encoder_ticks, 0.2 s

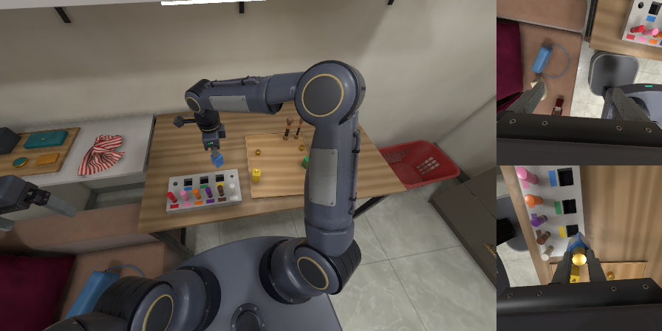R joints -22 41 13 84 -27 70 -39, 472 -1 189, 0 0 -100, 100 -10 0, 24. L joints -20 -18 -27 103 -28 91 -7, 271 385 322, 0 0 -100, 0 -100 0, 110. Torso joints 482. Camera 41 -16 704, 55 -14 -83, -24 -97 0
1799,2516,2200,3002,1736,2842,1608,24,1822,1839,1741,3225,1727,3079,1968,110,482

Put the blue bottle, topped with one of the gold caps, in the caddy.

1808,2559,2269,2973,1694,2859,1361,0,1822,1840,1740,3225,1727,3079,1968,110,482
